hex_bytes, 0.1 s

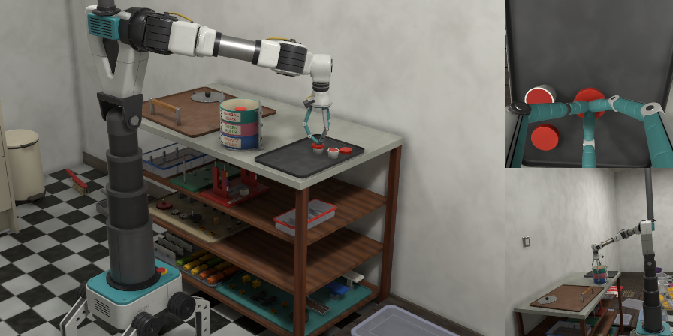R 241 952 2497, 0 100 1, -32 0 95, 0, tips 0 -6 195, 5 2 195, -4 2 195. Base. Camera 995, 0 39 92, 100 0 0

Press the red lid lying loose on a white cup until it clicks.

7F37FC7C8800800800E128007FE8128068058127FB803811800800800
